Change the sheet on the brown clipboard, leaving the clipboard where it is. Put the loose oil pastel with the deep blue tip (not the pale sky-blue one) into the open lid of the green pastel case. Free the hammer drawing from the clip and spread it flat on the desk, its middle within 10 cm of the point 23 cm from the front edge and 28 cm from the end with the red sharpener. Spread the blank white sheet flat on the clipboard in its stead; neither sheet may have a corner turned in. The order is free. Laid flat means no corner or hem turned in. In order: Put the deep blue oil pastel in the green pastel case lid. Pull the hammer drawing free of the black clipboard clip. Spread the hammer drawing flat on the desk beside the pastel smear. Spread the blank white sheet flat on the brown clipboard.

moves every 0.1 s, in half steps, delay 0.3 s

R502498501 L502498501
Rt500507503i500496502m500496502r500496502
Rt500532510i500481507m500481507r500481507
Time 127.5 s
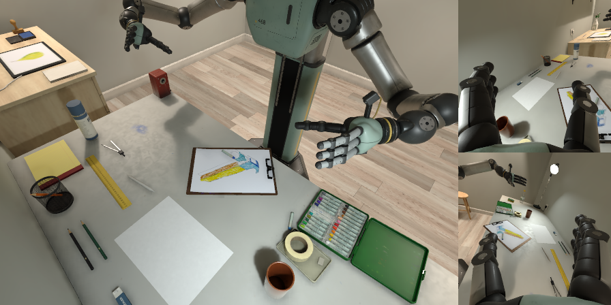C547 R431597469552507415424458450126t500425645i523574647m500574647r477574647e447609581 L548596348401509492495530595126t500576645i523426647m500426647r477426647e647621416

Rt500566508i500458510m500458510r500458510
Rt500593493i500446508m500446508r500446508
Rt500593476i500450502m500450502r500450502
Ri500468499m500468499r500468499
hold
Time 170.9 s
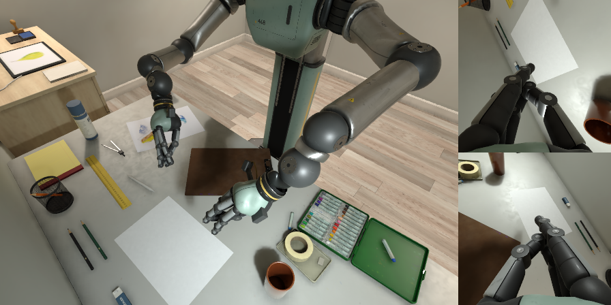C547 R460638370517559421412473460000t500521640i523509656m500534658r477509655e453615502 L496634317437577494577563509000t500475636i523491655m500468656r477491655e599565372

R511484474498510492500t500514488m500491499 L493496500
Rt500513490m500491498 L498496503498500499500t500493494m500515499
R499498502t500512490 Lm500517498
R500498504500500500500m500492498 Lt500494494m500515498
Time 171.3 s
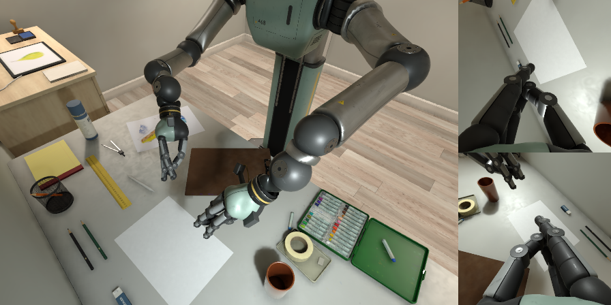C547 R466632354514557419404486474000t500519640i523509656m500534658r477509655e462610487 L493634315436577493576564509000t500475636i523491655m500467657r477491655e594565372

R501498503t500510492m500489498 L501498503t500492493m500517497
Rt500507494m500486498 Lt500492494m500513498
Rt500495502i500509501m500510498r500509500 L500498504t500492493m500513499
Rt500480506m500522498 Lt500494495
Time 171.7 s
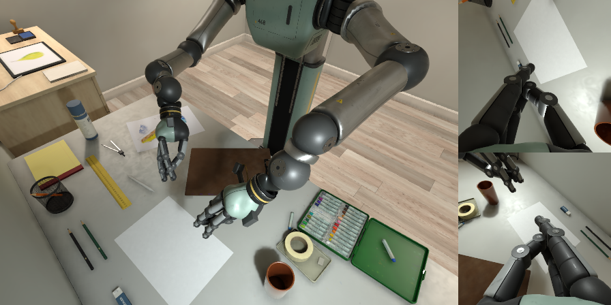C547 R466631354513557419404487476000t500524637i523509656m500533656r477509655e463610486 L492634315437577493577564509000t500476636i523491655m500468656r477491655e593565372

Ri500509501m500524498r500511501 Lt500493493
Rt500482505i500509500m500524497r500515501 Lt500495495
Rt500482504i500509500m500518496r500517501 Lt500493493
Rt500483503i500510500m500514496r500516500 Lt500493494
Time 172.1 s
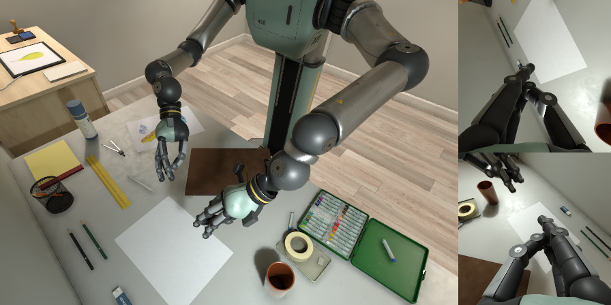C547 R466631353513557419404487475010t500517639i523516656m500545655r477515655e463610486 L492634315437577493577564509000t500475636i523491655m500467656r477491655e593565372

Rt500483502i500513500m500510496r500516500 Lt500494495
Rt500483501i500513500m500509496r500516499
Rt500484499i500514499m500509496r500516498 Lt500492494m500514498
Rt500483500i500514499m500510495r500514498 Lt500494495
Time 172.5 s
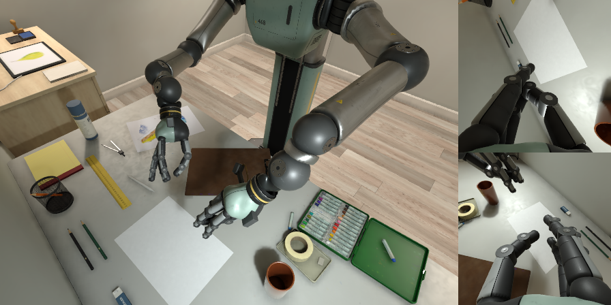C547 R466631353513557419404487475048t500499644i523524657m500565652r477530656e463610486 L492634315437577493577564509000t500475636i523491655m500467656r477491655e593565372

Ri500514498m500508496r500514497
Ri500514497m500505497r500515496 Lt500493494
Rt500497500i500514497m500502499r500514496 Lt500495495m500514499
R500500504i500515496r500514495 L501500503
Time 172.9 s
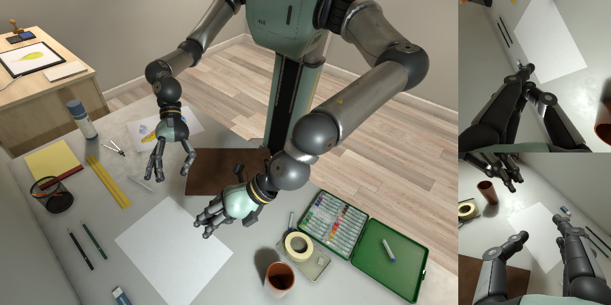C547 R466631353513557419404487475080t500479645i523542656m500576646r477550655e463610486 L492634315437577493577564509000t500475636i523491655m500468656r477491655e593565372

R500510504i500516495r500514495e498506496 L501508503m500514500e490508501
R501522503i500515495r500510496e498520496 L500522504e491522499
R501534503i500514495e500534496 L500534504e491540499
R501544503e502540497 L501546503m500514499e490548501
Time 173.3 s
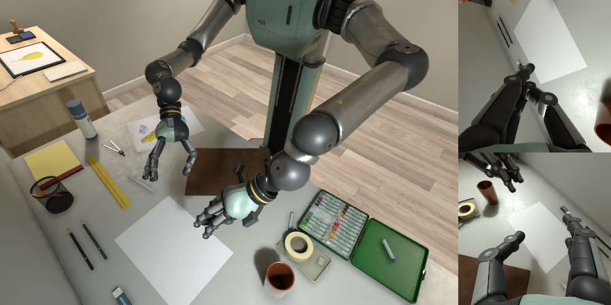C547 R466632354513557419404487475088t500474645i523558652m500580645r477566650e463610486 L492635315437577493577564509000t500475636i523491655m500468656r477491655e593565372

R501552503e504542498 L501550503t500493494m500516498e490550501
R501546503e504540498 L500546504t500492494m500513498e490546501
R501538503t500501500e502536497 L501538503m500514498e490542501
R500536504t500501499e500536496 L501536503t500493495m500513498e491542499
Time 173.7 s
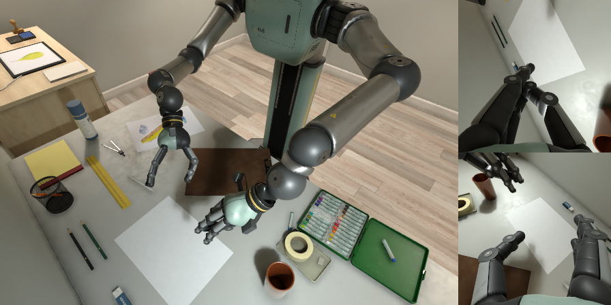C547 R466641353513557419404487475088t500474645i523573647m500580645r477574647e462617486 L492644315437577493577564509000t500476637i523491655m500468657r477491655e593572372

R500538504t500502499e500538496 L501538503t500493494m500513499e491542499
R501538503e500538496 L500538504t500492493e491544499
R501538503e500538496 L500538504t500494494e491544499
R501538503e502538497 L501538503t500495495e491544499
